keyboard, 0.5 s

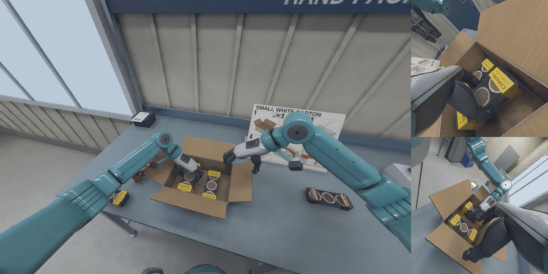R 125 407 287, 0 100 1, -97 -1 25, 78, tips 15 0 124, 21 93 126, 4 94 126. L -71 556 345, 0 100 2, -97 0 26, 52, tips 15 -11 124, 22 -78 125, 5 -79 125. Base. Head 0 42. Camera 619, 0 67 74, 100 0 0

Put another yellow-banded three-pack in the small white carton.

L> z8 thumb -1 22 2 index 1 -16 1 middle 0 -10 1
